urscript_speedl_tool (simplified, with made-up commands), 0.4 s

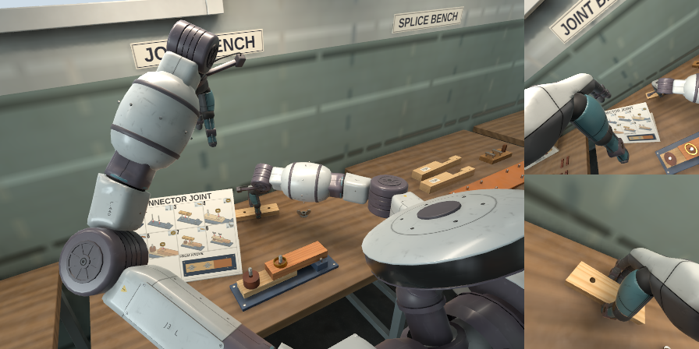R -78 812 1175, 0 100 -1, -20 1 98, 52, tips 22 21 153, 34 94 154, 9 94 154. L -175 296 803, 0 100 0, 45 0 -89, 119, tips 21 14 152, 30 -130 154, 6 -130 154. Base. Camera 1702, -3 48 88, 100 7 0

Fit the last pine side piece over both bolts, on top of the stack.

right: speedl(in_tool([-0.031, -0.097, -0.104, 0.00, 0.00, -1.02]), a=5)
right: rq_move(175)
right: set_thumb([0.000, 0.000, 0.000])
right: set_index([0.000, 0.000, 0.000])
right: set_middle([0.000, 0.000, 0.000])
left: speedl(in_tool([0.000, 0.000, 0.000, 0.00, 0.00, 0.00]), a=5)
left: rq_move(0)
left: set_thumb([0.000, 0.000, 0.000])
left: set_index([0.000, 0.000, 0.000])
left: set_middle([0.000, 0.000, 0.000])
set_base([0.000, 0.000, 0.000])
